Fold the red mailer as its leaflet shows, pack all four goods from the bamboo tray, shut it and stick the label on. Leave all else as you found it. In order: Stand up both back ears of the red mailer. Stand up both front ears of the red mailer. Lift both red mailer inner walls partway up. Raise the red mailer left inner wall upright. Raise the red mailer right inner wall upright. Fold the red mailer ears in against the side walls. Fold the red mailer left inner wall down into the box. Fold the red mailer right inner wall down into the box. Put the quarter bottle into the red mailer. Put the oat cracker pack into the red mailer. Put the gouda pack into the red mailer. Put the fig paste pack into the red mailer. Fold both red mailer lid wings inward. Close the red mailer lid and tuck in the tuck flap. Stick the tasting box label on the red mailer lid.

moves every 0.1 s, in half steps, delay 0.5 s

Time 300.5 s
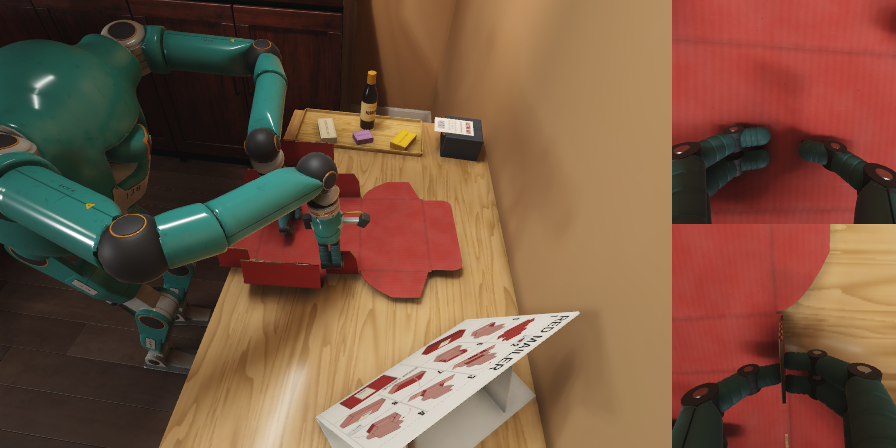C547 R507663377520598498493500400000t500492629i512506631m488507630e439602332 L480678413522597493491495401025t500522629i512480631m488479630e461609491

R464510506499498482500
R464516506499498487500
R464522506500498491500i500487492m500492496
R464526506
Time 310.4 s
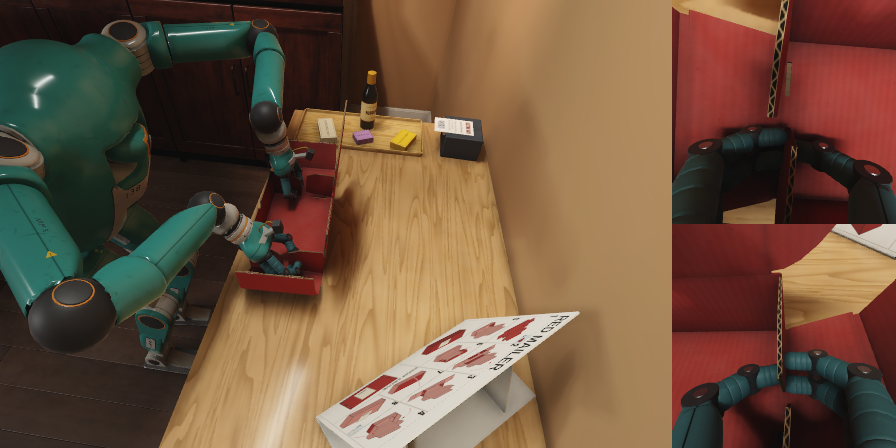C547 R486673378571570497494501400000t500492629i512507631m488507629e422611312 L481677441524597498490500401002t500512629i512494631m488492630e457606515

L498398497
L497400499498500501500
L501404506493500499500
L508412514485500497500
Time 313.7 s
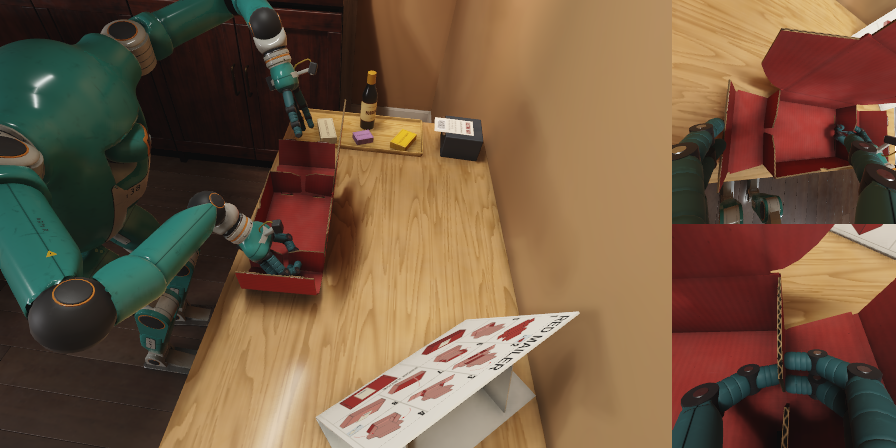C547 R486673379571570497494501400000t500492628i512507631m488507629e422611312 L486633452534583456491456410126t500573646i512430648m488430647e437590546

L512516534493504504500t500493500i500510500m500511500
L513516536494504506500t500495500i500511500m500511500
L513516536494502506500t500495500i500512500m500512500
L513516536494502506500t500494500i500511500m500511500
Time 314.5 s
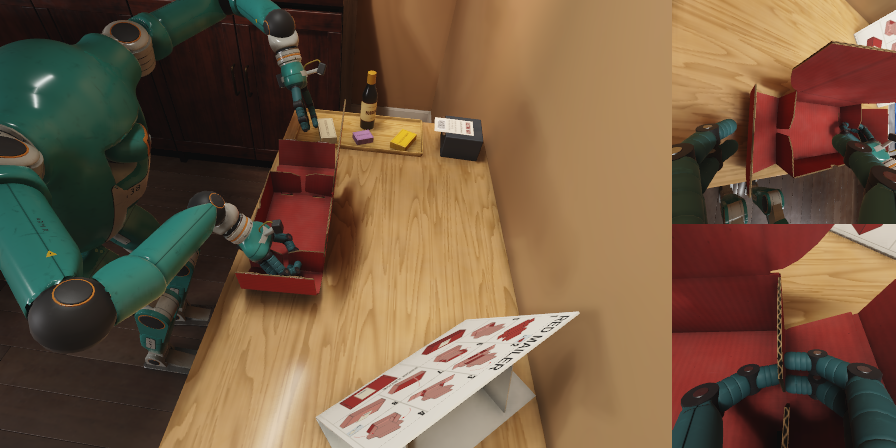C547 R486673379571570497494501400000t500492628i512507631m488507629e422611312 L490638464527581449490449414092t500557646i512448647m488448647e428592554

L507534521498500501500t500491500i500505500m500505500
L504534516t500491500i500505500m500505500
L502522508t500488500
Lt500498499i500504499m500504499
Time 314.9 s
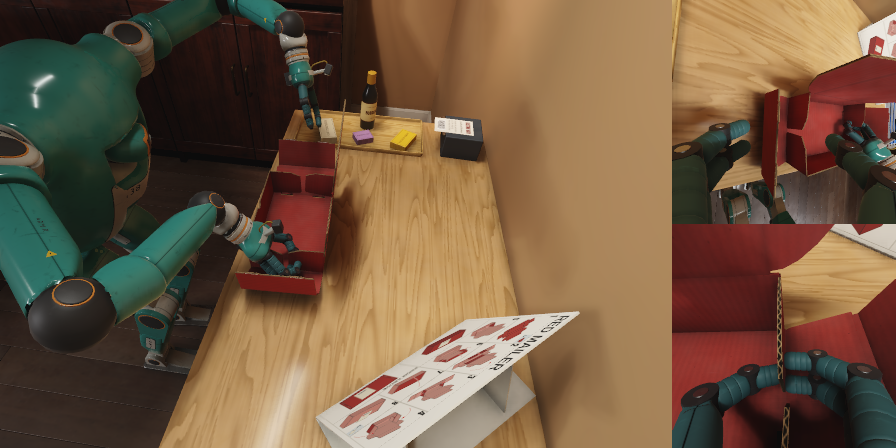C547 R486673379571570497494501400000t500492628i512507631m488507629e422611312 L492641471523580445490445417074t500550646i512459647m488460647e426593556

Lt500491498i500509498m500509498
Lt500498500i500501500m500501500
L502508499t500492499i500503500m500503500
L502536499494500501500t500500501i500497501m500497501
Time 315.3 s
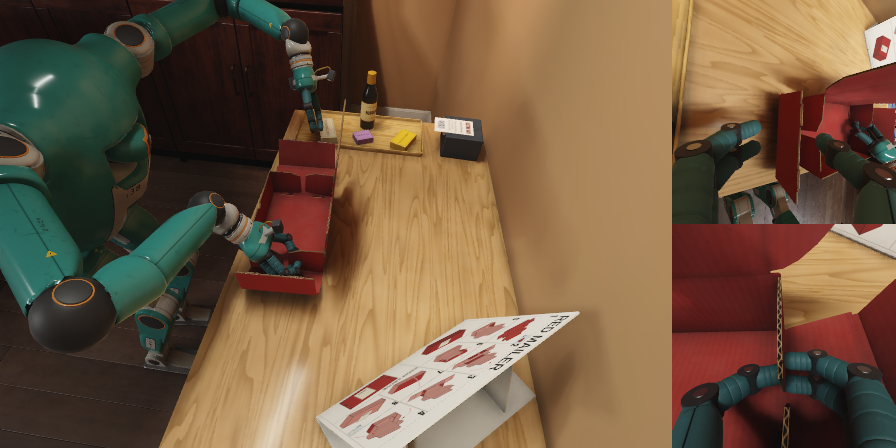C547 R486673379571570497494501400000t500492628i512507631m488507629e422611312 L493647475522579443491444418054t500540646i512469647m488469647e424595558

L501566497489500501500t500500501i500497500m500497500
L501576493489500501500e504530500
L500566484491500500500e512526493
L499528469485500502500
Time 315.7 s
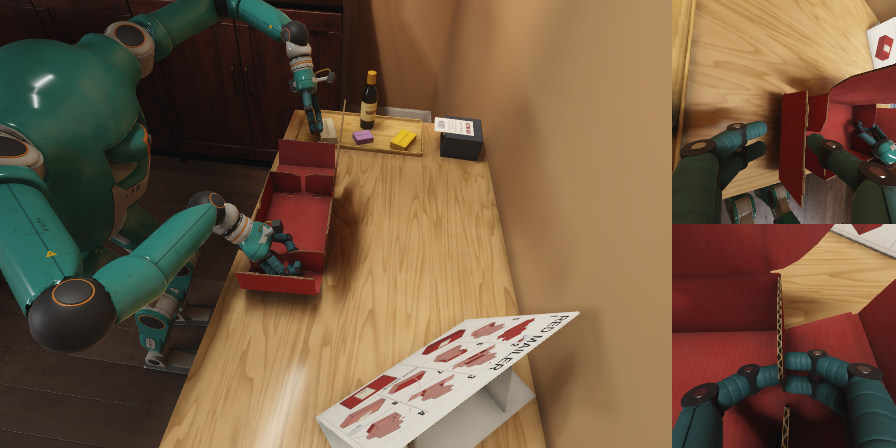C547 R486673379571570497494501400000t500492628i512507631m488507629e422611312 L493648476522579443491444418039t500531645i512475646m488475646e424596558

L497494458477500504500
L497482461476500502500
L498486467478500501500t500500499
L497488470479500503500
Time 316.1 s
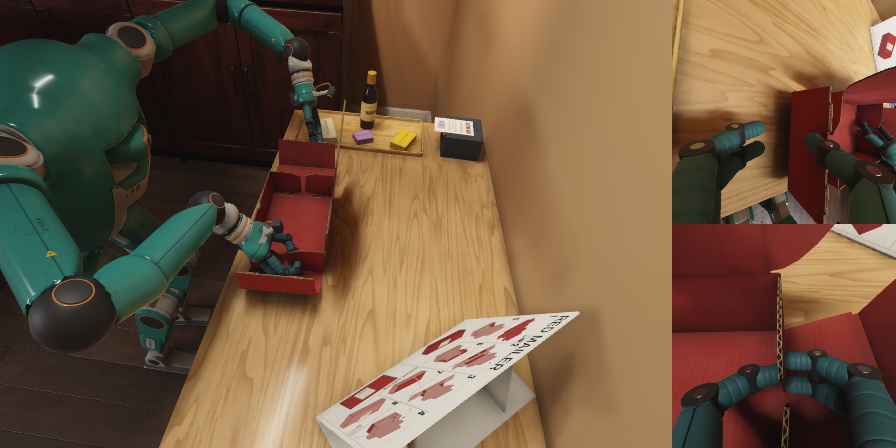C547 R486673379571570497494501400000t500492628i512507631m488507629e422611312 L493659475521576439491439421041t500530646i512472646m488472646e424600558

L499488469479500503500
L496486452474502503500
L494486435474502503500
L492492429483500503500
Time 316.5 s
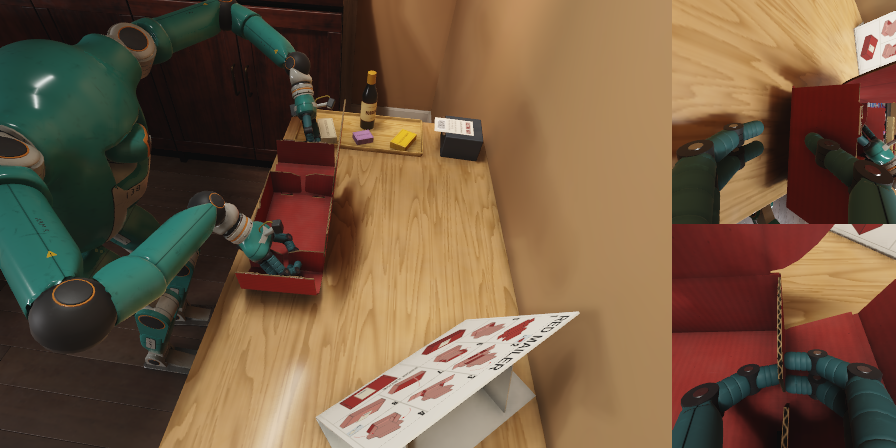C547 R486673379571570497494501400000t500492628i512507631m488507629e422611312 L492661467520567429492428431041t500530646i512472646m488472646e426605557

L492496429
L495500441506500499500
L496506456517498497500
L499510469522494495500
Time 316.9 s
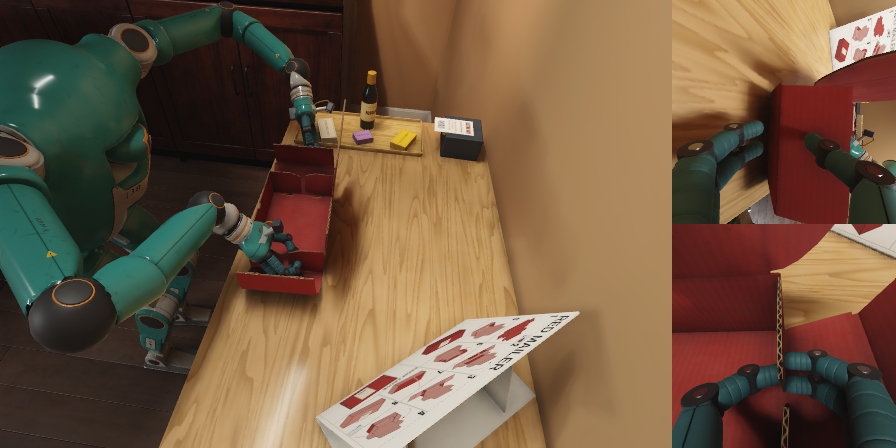C547 R486673379571570497494501400000t500492628i512507631m488507630e422611312 L491658459519554418493417444041t500529645i512472646m488472646e426610556

L499512478524490489500m500500501e528440476
L497512483525488488500m500501501e525438475
L497514483527488487500m500500501e524458473
L498516485528488484500t500497500i500503500m500504500e522484474
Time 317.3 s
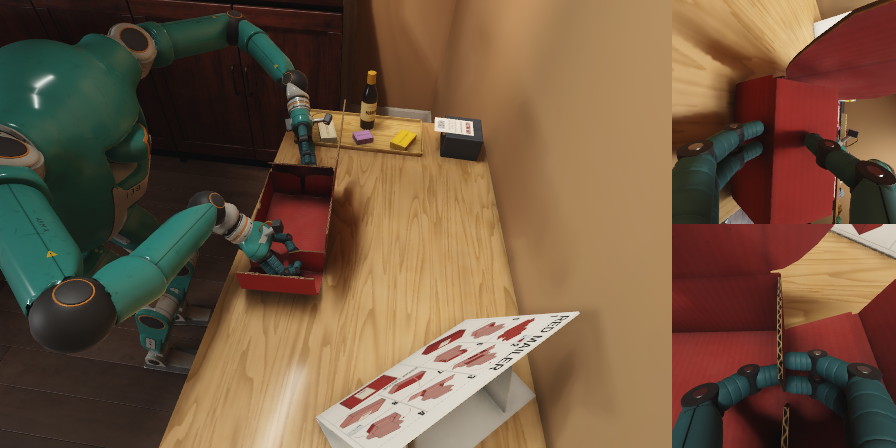C547 R486673379571570497494501400000t500492628i512507631m488507629e422611312 L490656445518550415494414449042t500530645i512472646m488471646e432613551

L501516486527486483500t500495499i500504499m500505499e524504473
L502520487527486483500m500506499
L503520489529488482500t500498500i500501500m500505500
L503520489528488480500t500501501m500503500
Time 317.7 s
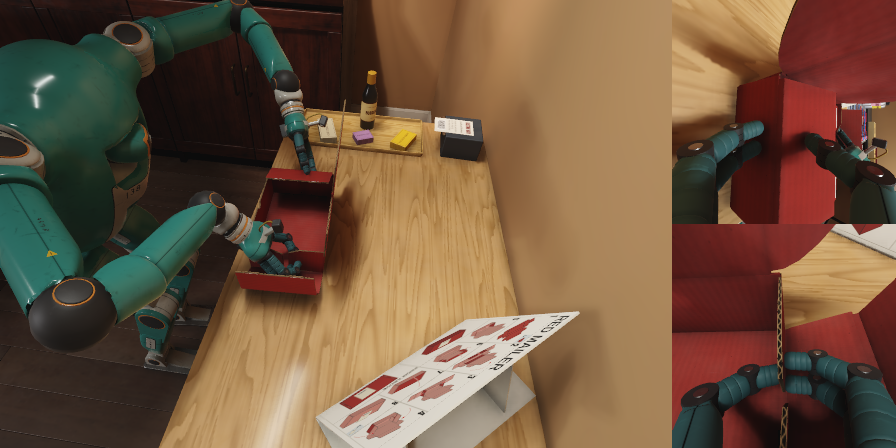C547 R486673379571570497494501400000t500492628i512507631m488507629e422611312 L489658441527562427492426434043t500530645i512471646m488469647e438601546

L503520489525490479500t500502501i500498501m500502500
L504522491525490479500m500502500
L502522492524492482500t500501500i500498500m500502500
L502516495515494490500t500501500m500501500
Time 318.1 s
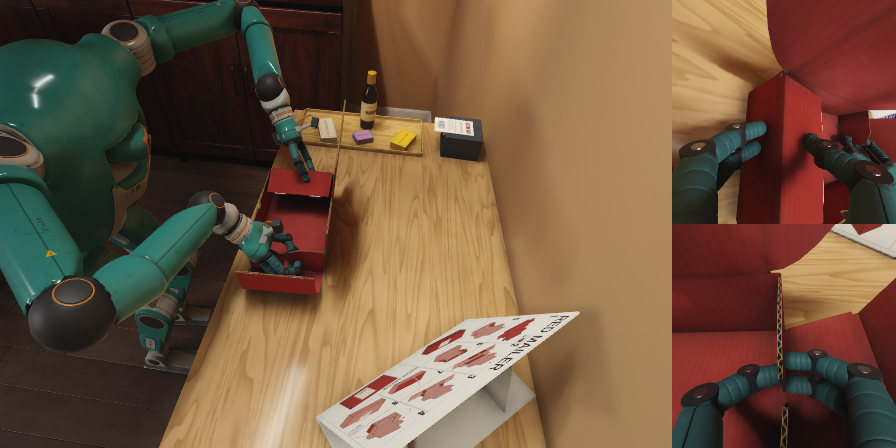C547 R486673379571570497494501400000t500492629i512507631m488507630e422611312 L489661439541572444490442419038t500527644i512475646m488469646e443599541

hold
L503506501502500499500t500499500i500502500m500503500
L503506501t500496499i500504499m500505499
Lt500495499m500506499
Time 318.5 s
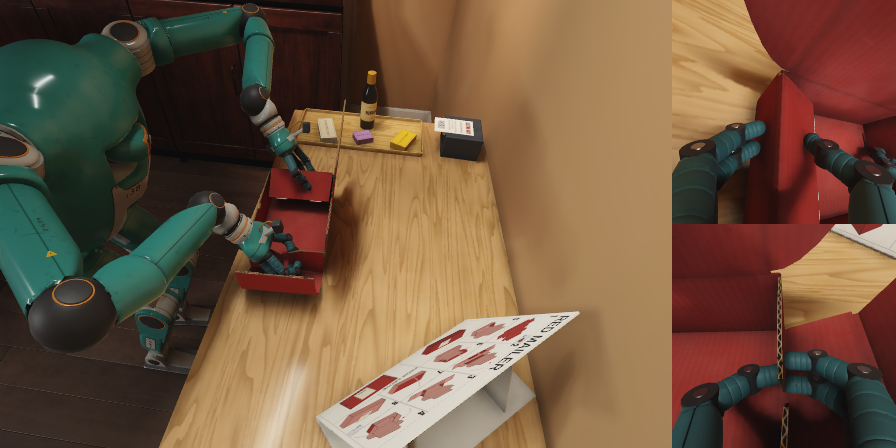C547 R486673379571570497494501400000t500492628i512507631m488507629e422611312 L490664437556573461489460409041t500529645i512473646m488468646e449603532

L501508502503498501500t500493498i500506499m500508499
L501512502509498495500t500490498i500508499m500510499
L501518502516498491500t500490498i500508499m500510499
L502524503518496488500t500490497i500509498m500511498
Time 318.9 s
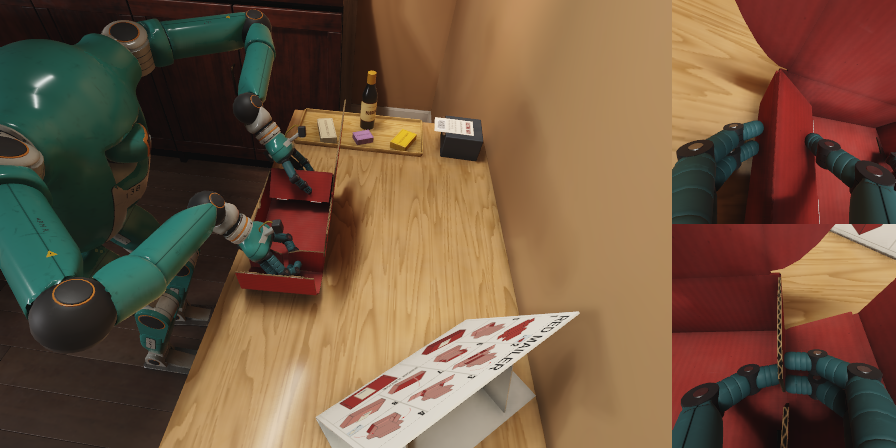C547 R486673379571570497494501400000t500492628i512507631m488507629e422611312 L490665437561572467489466406043t500530645i512472646m488467647e451605529

L503528505519496489500t500490497i500510497m500511498e514510472
L502528508520498491500t500491498i500510498m500511498
L501526506520500496500t500492499i500510498m500510499
L502528508515500498500t500492498i500509498m500509499
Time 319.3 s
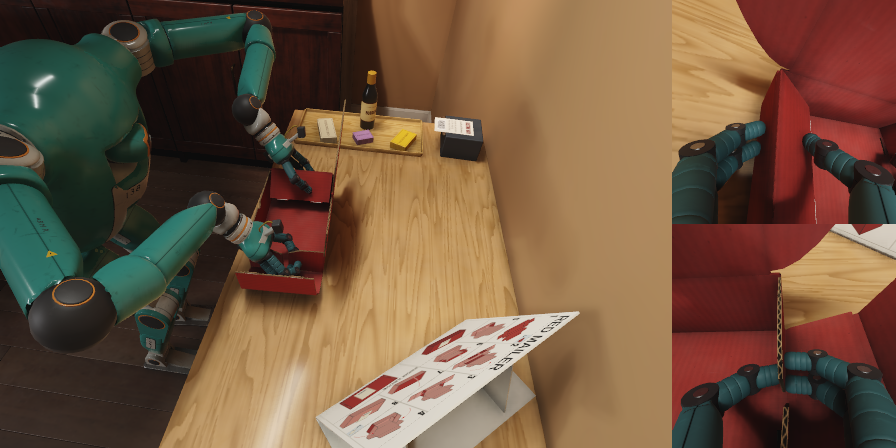C547 R486673379571570497494501400000t500492628i512507631m488507629e422611312 L490666437562572470489469405037t500526644i512475646m488470646e452605528

L502528508510498501500t500489497i500510498m500509499
L500528509508498502500t500489496i500511497m500509498
L500528509t500488496i500511497m500509498
L502528508504500503500t500487495i500511497m500511496
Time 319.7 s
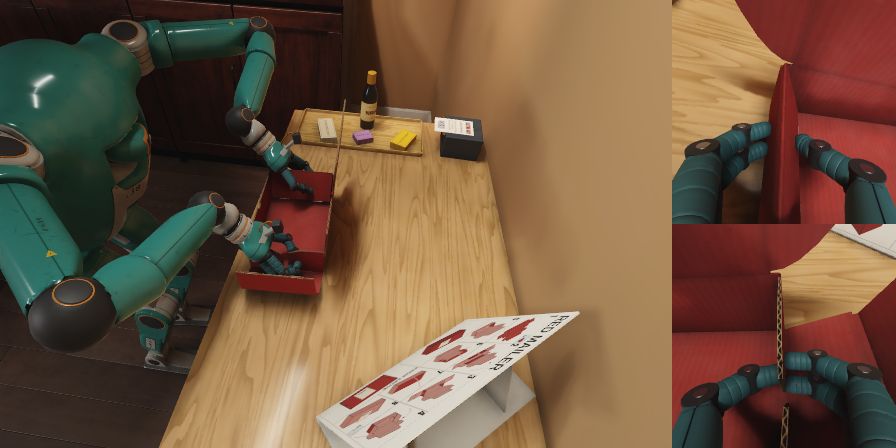C547 R486673379571570497494501400000t500492629i512507631m488507630e422611312 L490669438569569480489483402022t500518642i512481644m488478645e454607522

L501530506
L501528506503500501500t500487495i500512497m500512496
hold
Lt500486494i500513496m500513496
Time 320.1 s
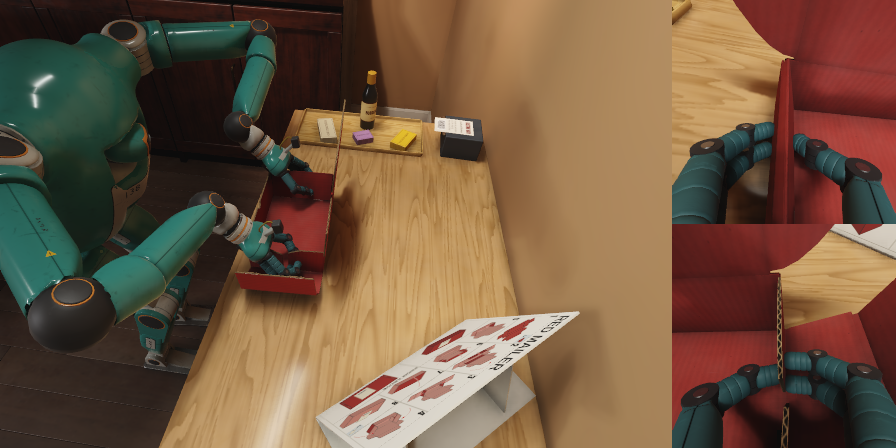C547 R486673378571570497494501400000t500492629i512507631m488507630e422611312 L490671439571569486489491401015t500515642i512484644m488482645e456607519

Li500514495m500514495
Lt500486493
hold
L500526504t500488495i500512496m500512496
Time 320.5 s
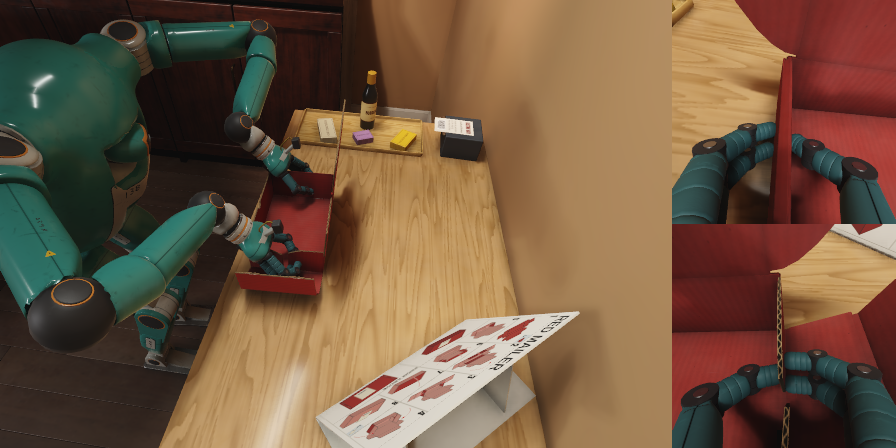C547 R486673378571570497494501400000t500492629i512507631m488507630e422611312 L490671440570570487490493401010t500512642i512486644m488484644e456607518

L498526501502502499500t500492497i500509498m500509498
L499526498503502498500t500494498i500507498m500507498
L498528497506502499500t500496499i500506499m500506499
L500530496508502498500t500498499i500506499m500505499
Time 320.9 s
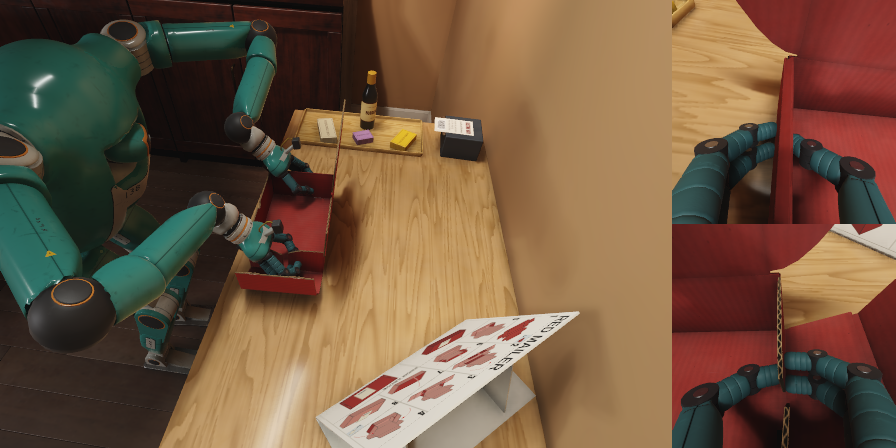C547 R486673378571570497494501400000t500492629i512507631m488507630e422611312 L491671440570570488490493401007t500510642i512487644m488485644e456607518

L500530496508502498500t500499500i500505499m500504499
L500528496510502497500t500501500
L500526496510500494500i500505498m500504499
L500524496510500494500
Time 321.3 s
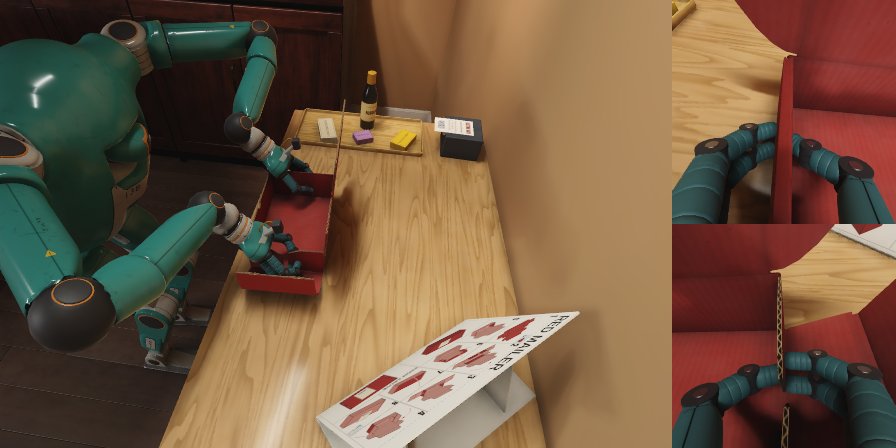C547 R486673379571570497494501400000t500492629i512507631m488507630e422611312 L490672440570571489490495401006t500509642i512486645m488485645e456607517

L500524496509500495500t500501500m500503499
L500524496509500495500
L500524496508498493500i500505499
hold
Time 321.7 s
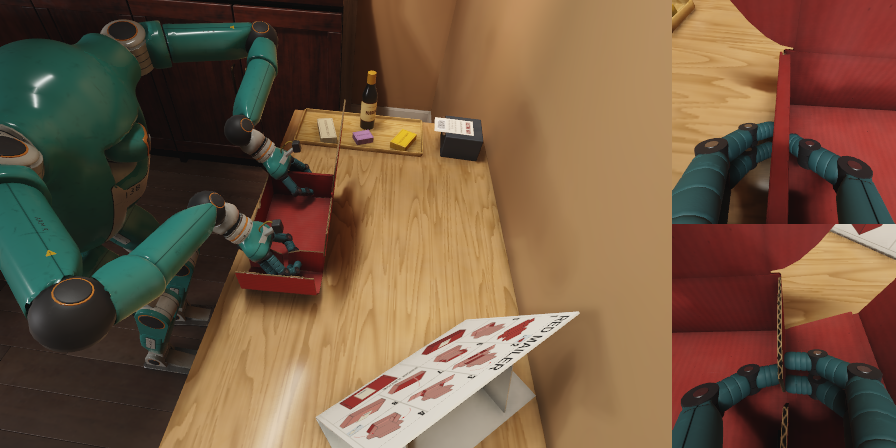C547 R486673379571570497494501400000t500492629i512507631m488507630e422611312 L490673440569572492489500401007t500509642i512485646m488485645e457607515

L501522497
Lt500500501m500504499
hold
L500520500
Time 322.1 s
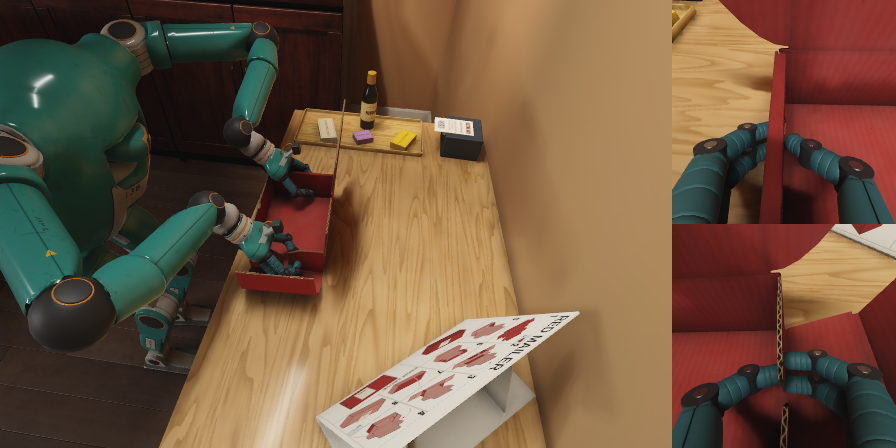C547 R486673379571570497494501400000t500492629i512507631m488507630e422611312 L490673439569572495488505401008t500510642i512484646m488485645e458606513

L500524500
L500528500
hold
hold
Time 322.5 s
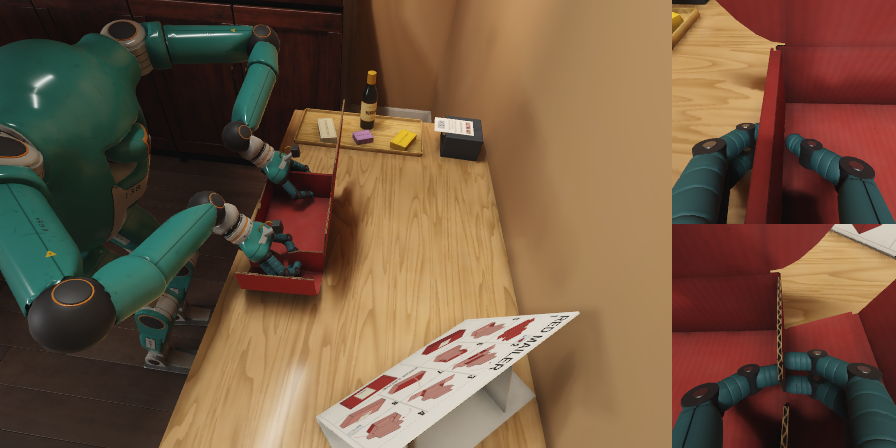C547 R486673378571571497494501400000t500492629i512507631m488507630e422611312 L490674439570571499490508401010t500510642i512482647m488483646e458607510

hold
hold
hold
hold
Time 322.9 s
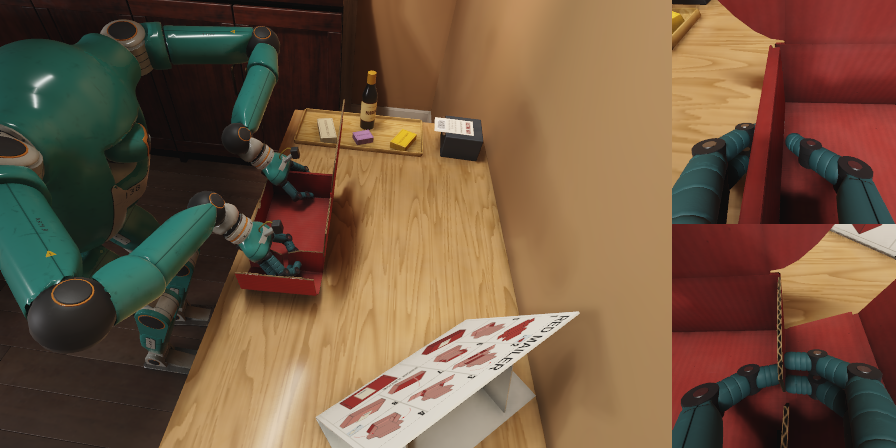C547 R486673378571570497494501400000t500492629i512507631m488507630e422611312 L490674439571571499491509401011t500510643i512482647m488482646e458608509

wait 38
R500512500498500497500t500511493i500489494m500491495 L501520502493504499500
R500506500497500499500t500505497i500495497m500496498 L501520502491504500500
R502506499498500501500t500499500i500500501m500501500
R502506499499500503500t500498500i500502500m500502500 L501520502
R503506498499500503500t500497500i500503500m500503500
R505504497499500503500t500496500i500504500m500504500
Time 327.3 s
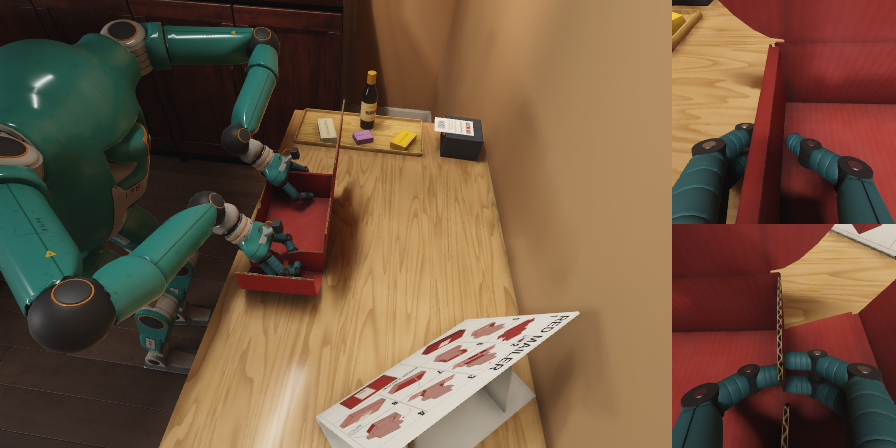C547 R486673378571571497494501400000t500492629i512507631m488507630e422611312 L490674439571570500491509401011t500510643i512482647m488482646e459608509

R505496497499500507500t500490501i500511499m500511500
R504480500501500513500t500490500i500511499m500514500 Lt500499500i500509498m500507499
R501442502500502521500t500493501m500509501e506444503
R497406502502504524500t500497500i500504500e505422504 Lt500498499m500507499
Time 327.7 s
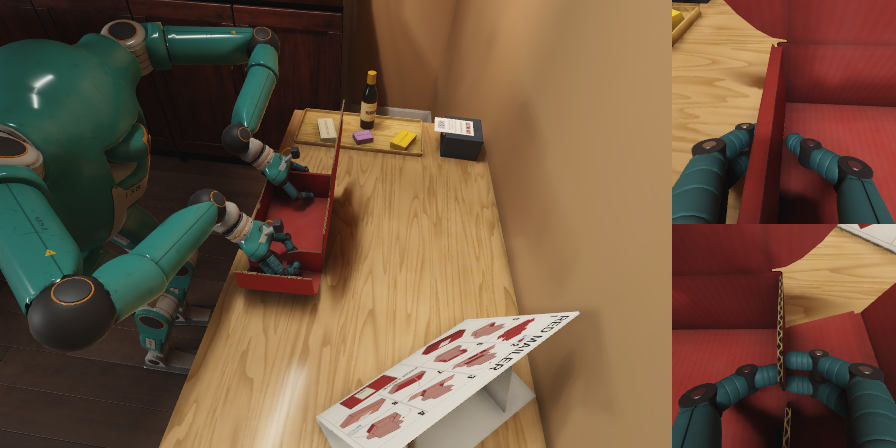C547 R485673379568573496494500400002t500489629i512509631m488508630e423610313 L490674439571571499491507401011t500510643i512482647m488482645e458608510

R492388502504504528500 Li500506498e498508505
R489394497509502529500 Lm500507499
R491410484521500521500
R487436468533500514500 Lt500498499
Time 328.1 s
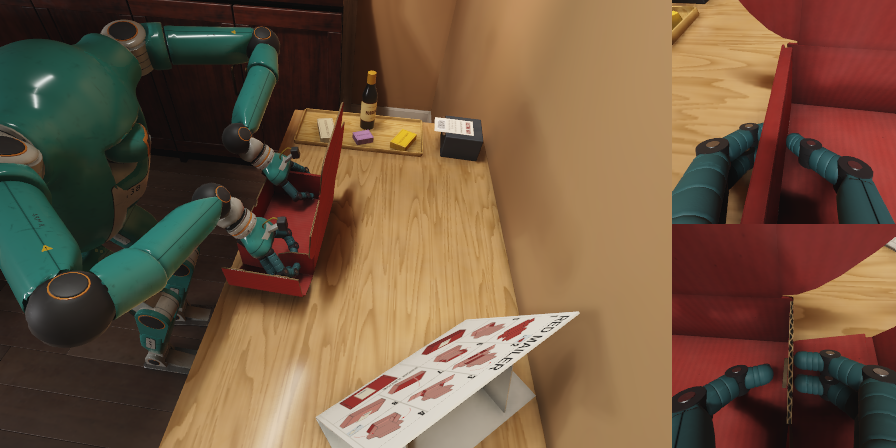C547 R486670379563578496494500400021t500480629i512518630m488519630e423608313 L491674439571570497490506401009t500510643i512486646m488483645e458608510

R488448461539498508500 L499516503494502501500
R488456461540498505500 L499512503489502501500
R488460461539498504500 L500510504487502501500
R489460463537498505500 L499508503487502501500
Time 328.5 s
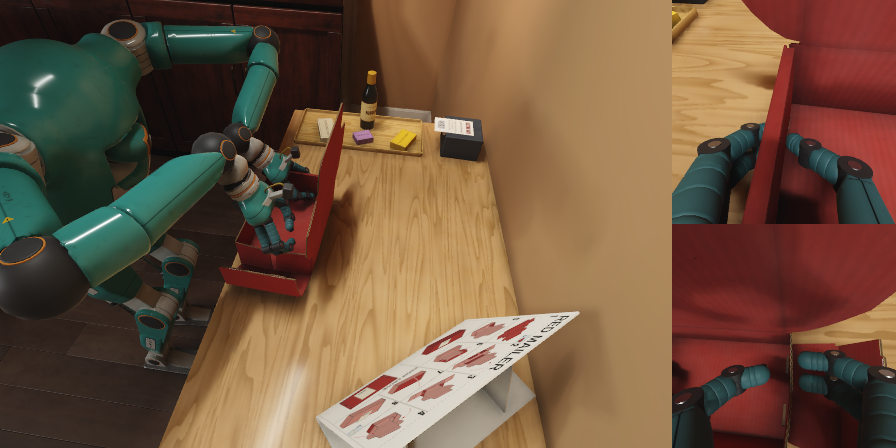C547 R483647378548588500492504400025t500479629i512520630m488521631e422592313 L491674438571570497490506401007t500510643i512487646m488485645e458608510

R495476478523500504500 L499510503491500500500
R499492494 Lt500497499
L500510504498500501500
R500502500500500500500
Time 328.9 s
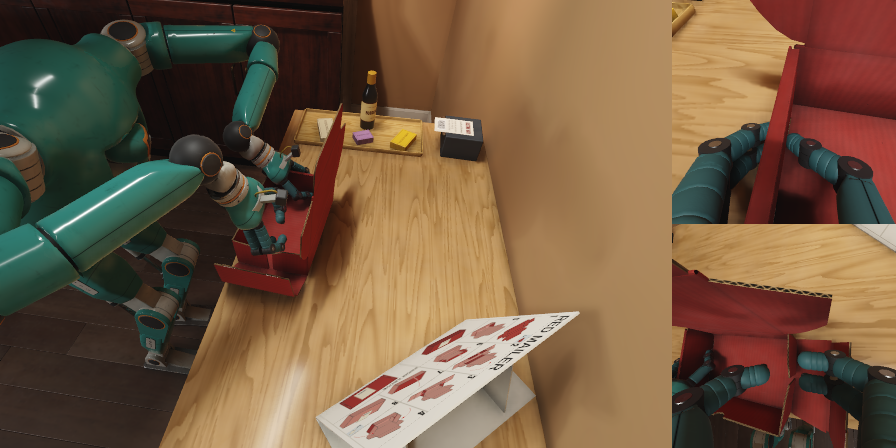C547 R480635371543587525492531405025t500479629i512520630m488521631e407587303 L491674439571570493489502401007t500510643i512488646m488485645e458608512

hold
hold
hold
hold
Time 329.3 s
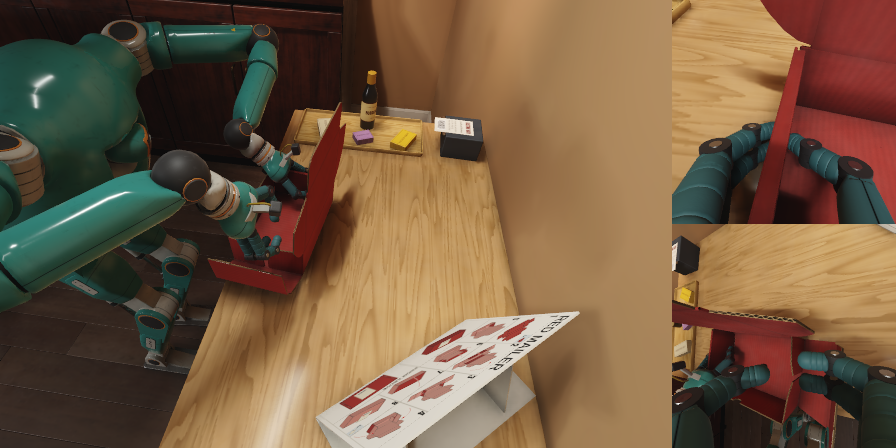C547 R479630367541583537492544410025t500479629i512520630m488521631e397586299 L490674438570570490489497401006t500510643i512488646m488486645e457608515

R503504501
hold
hold
Li500503499
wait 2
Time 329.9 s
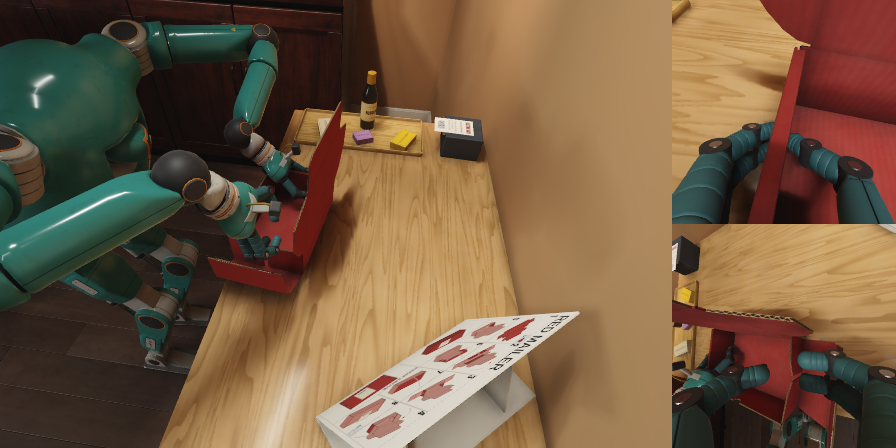C547 R479631367542583537492544410025t500479629i512520630m488521631e397586299 L490674438570570490489497401006t500510643i512489646m488486645e457608515

Rt500498502i500502502m500502502 Lm500505499
Rt500489510i500513511m500513511
Rt500470517i500533517m500532517
Rt500456515i500541514m500541514 Lt500496499
Rt500461507i500536506m500536506
Rt500475499
Rt500489497i500513498m500512498 Li500504499
Rt500495498 Lm500506499
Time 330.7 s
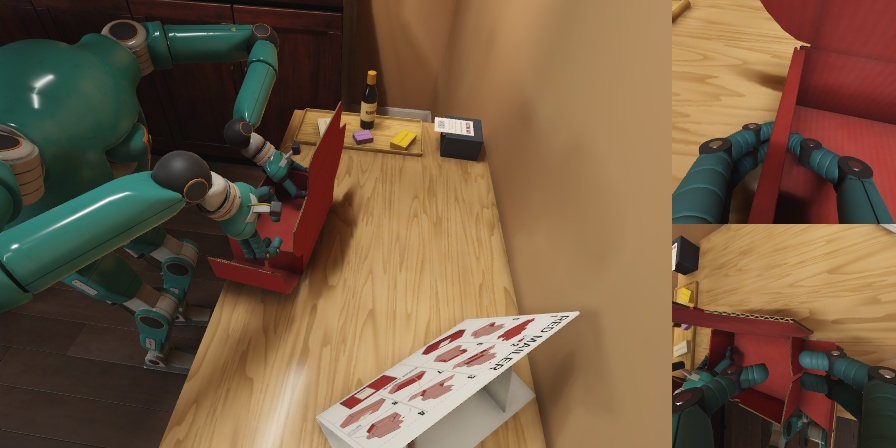C547 R479631367541583537492544410031t500475633i512524634m488524634e397586299 L490674438570570490489497401006t500510643i512488646m488486645e457608515

hold
hold
L502512503503500501500t500494498i500505498m500507498
L501514502507500501500t500490496i500508497m500510497
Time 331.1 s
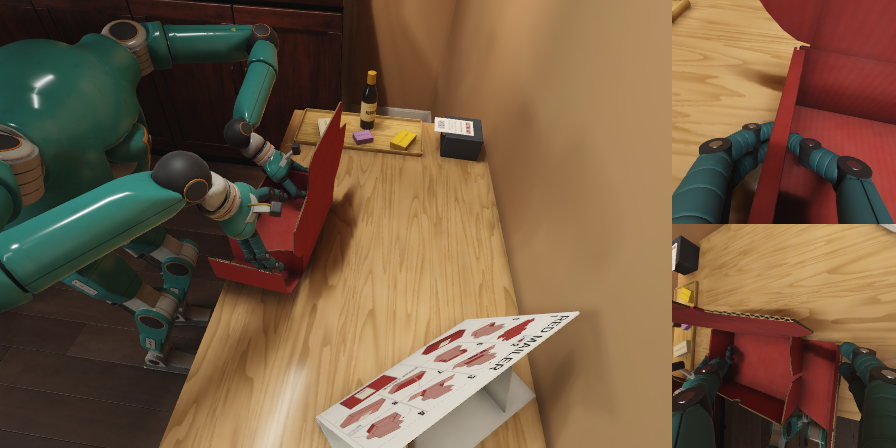C547 R479631367541583537492544410121t500430647i512567648m488568648e397586299 L490674438570570490489497401006t500510643i512488646m488486645e457608515

L501516502511500499500
L501516502511500499500t500489495i500509496m500511496
L499516503509500500500i500509497
L499514503509498500500m500510497
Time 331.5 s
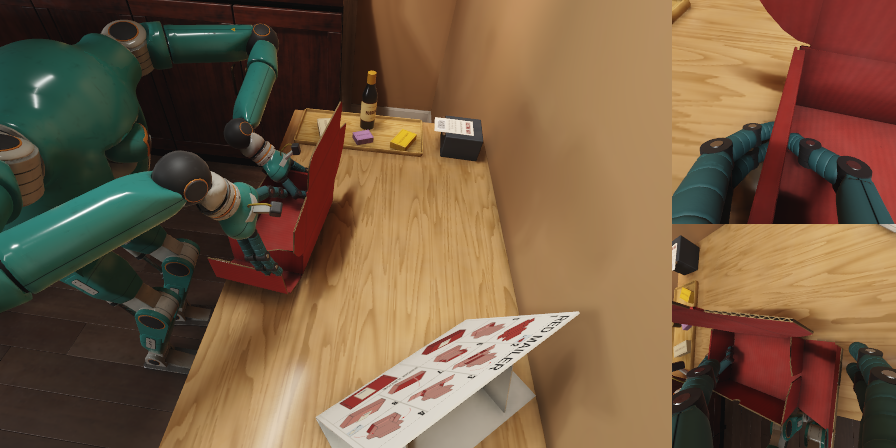C547 R479631367541583537492544410126t500425645i512574647m488573647e397586299 L490674438570570490489497401006t500510643i512489646m488486646e457608515

hold
hold
L500514504503498501500
hold
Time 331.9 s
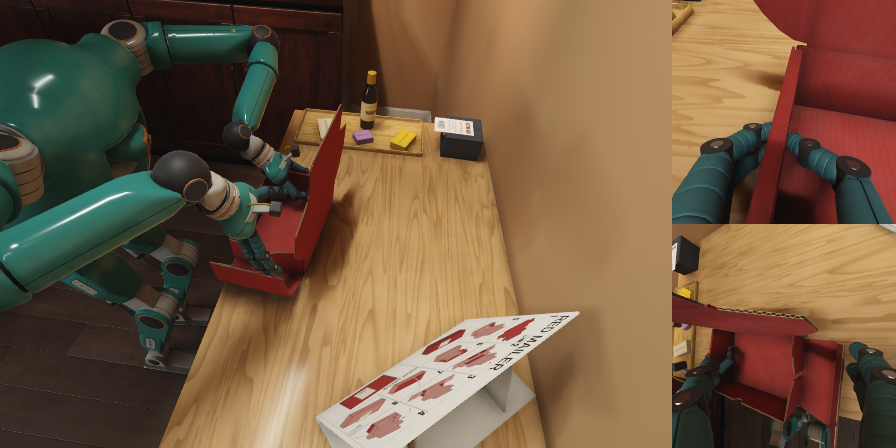C547 R479631367541583537492544410126t500425645i512574647m488573647e397586299 L490674438571570494488504401004t500510643i512489646m488487645e458608512

L502514503503496501500t500487494i500511496m500511496
L502512503503492501500t500484492i500513494m500514495
L502510503503488501500
L504508503501484502500t500483491i500514494m500514494
L505508502501484502500
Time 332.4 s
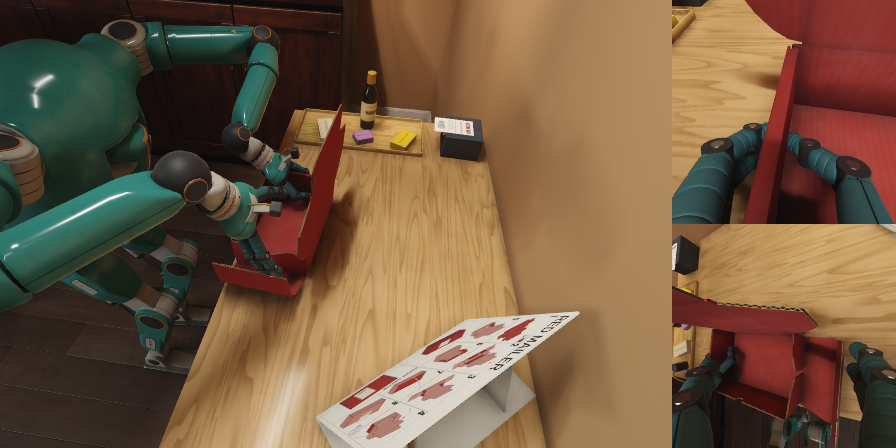C547 R479631367541583537492544410126t500425645i512574647m488573647e397586299 L490674438571570496488507401004t500510643i512489646m488488645e458608511

L507508501503484501500
L505508502503486501500
L504512503503490501500
L502514503
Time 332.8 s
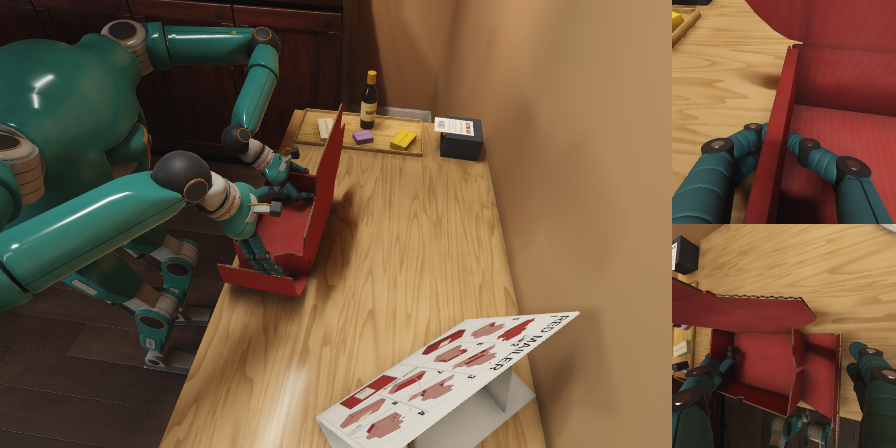C547 R479631367541583537492544410126t500425645i512574647m488573647e397586299 L491674438571570499492507401004t500510643i512490646m488488645e458608509

hold
hold
R502508483504498503500t500509500i500492500m500492500
R500512468505498504500t500513500i500488500m500489500
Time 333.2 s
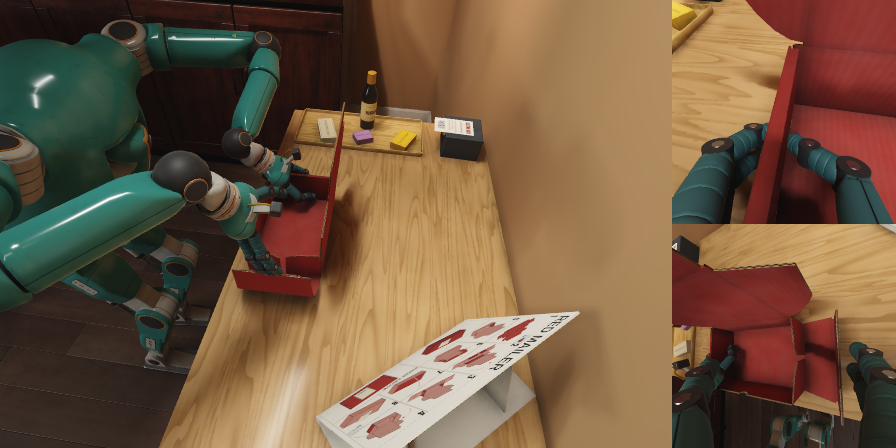C547 R479631367541583537492544410126t500425645i512574647m488573647e397586299 L491674438571570505501507400004t500510643i512490646m488488645e459610506

R501514461505500504500t500512500i500489500m500489500 L502514503
R502512462506498503500t500509499i500490499m500490499
R504514461506498503500t500507500i500489500m500490500
R505514463505498504500t500506500i500489500m500489500
R503512464505500504500t500506500i500488500m500489500
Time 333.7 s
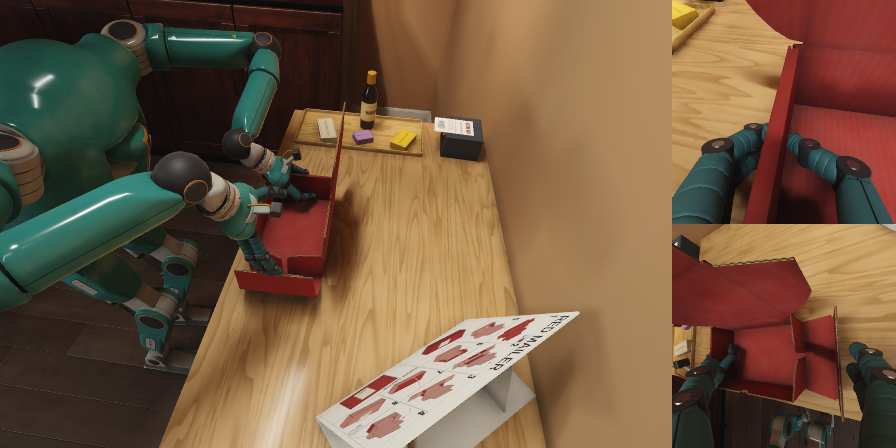C547 R479631366541583538492544411126t500427646i512572647m488571647e396586299 L491674438571570506501507400004t500510643i512490646m488488645e459610505

R502512462505500504500t500506500i500489500m500489500
R502514462506498503500t500507500i500489500m500489500
R503516464506498503500t500508500i500488500m500489500
R502520467505500504500t500509500i500488500m500488500
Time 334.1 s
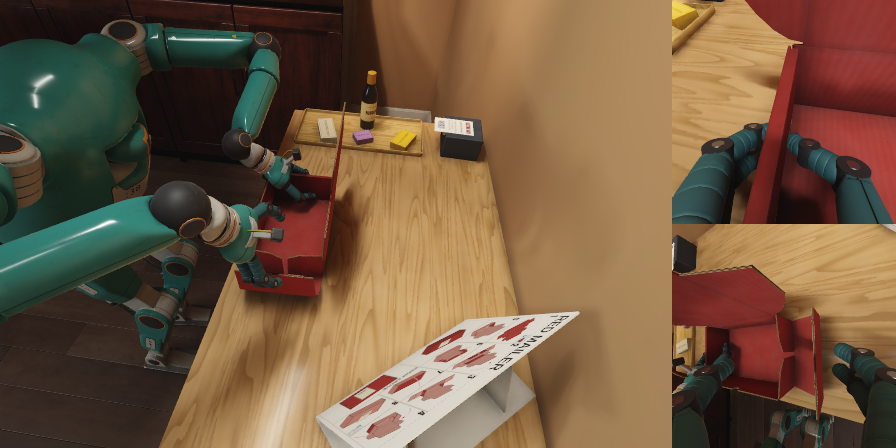C547 R479634358538582542492548413098t500441645i512557647m488557647e392586297 L491674438571570506501507400004t500510643i512490646m488488645e459610505

R501528472502500503500t500509500i500489500m500488500
R500534479t500509500i500495500m500495500
R498534485t500511500i500496500m500495500
R500522491t500508500i500499500m500499500
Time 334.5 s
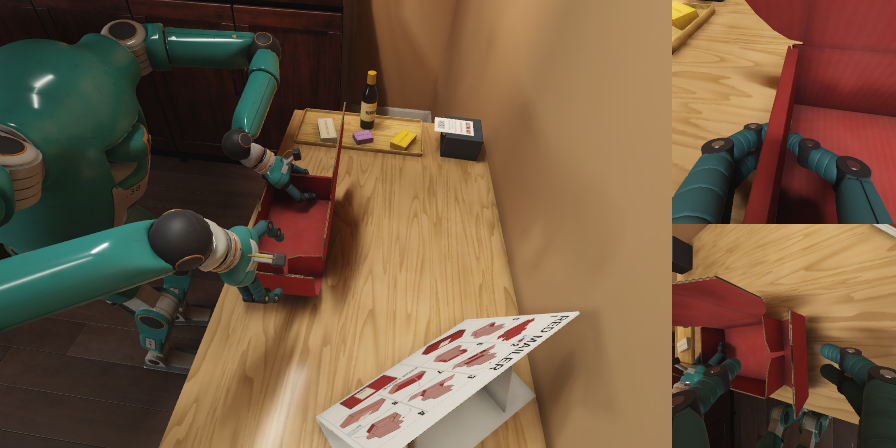C547 R479637349535582546491552415075t500449645i512542647m488542647e389587296 L491674438571570506501507400004t500510643i512490646m488488645e459610505

Ri500493499m500493499
Rt500503500i500499500m500499500
Rt500505499i500496499m500496499
Rt500511497i500494498m500494498
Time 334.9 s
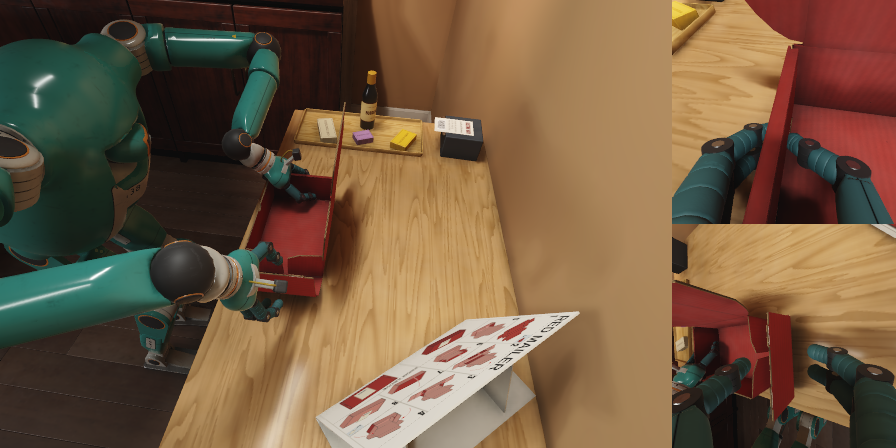C547 R479643344534581547491553416054t500460645i512531647m488531647e388588296 L491674438571570506501507400004t500510643i512490646m488488645e459610505

Rt500502500i500502500m500502500
R503500501
hold
hold
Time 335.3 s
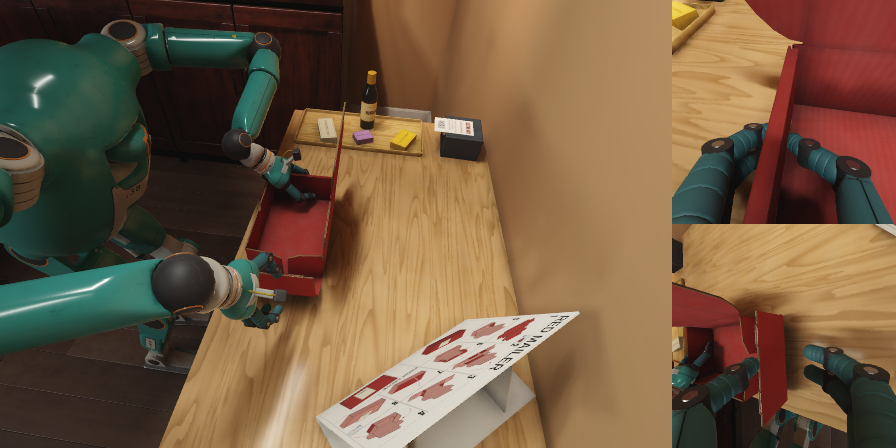C547 R479645343534581547490553416044t500466646i512527646m488527647e388589296 L491674438571570506501507400004t500510643i512490646m488488645e459610505

R502500499
hold
hold
R503534501506500499500
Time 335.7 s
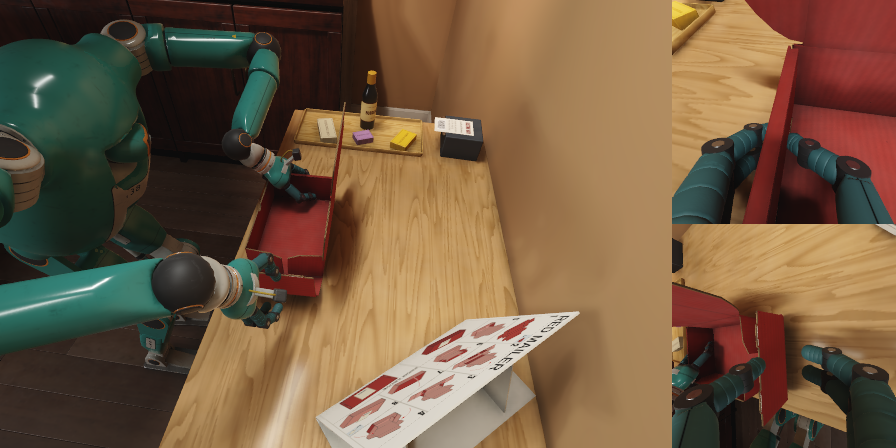C547 R479645343534581547490553416038t500471645i512527646m488527646e388589296 L491674438571570506501507400004t500510643i512490646m488488645e459610505

R502568503511500499500
R501578506512500500500
R502566512509500500500e514518501
R504534528517500497500
R506498540526500497500
R505488538529500498500 Li500513495
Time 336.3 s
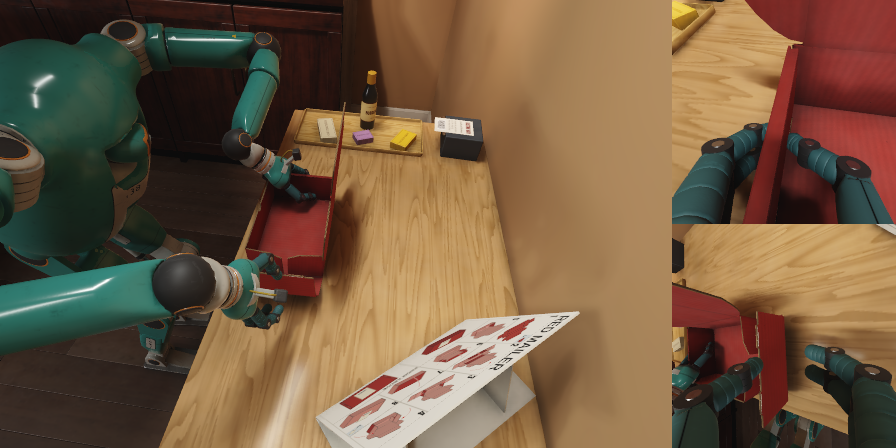C547 R479647343534581548491554416042t500470645i512529646m488529647e388589296 L491674438571570506501507400004t500510643i512490646m488488645e459610505

R506490531526500497500
R506492527523500496500
R505492529523500496500
R507490546528500496500
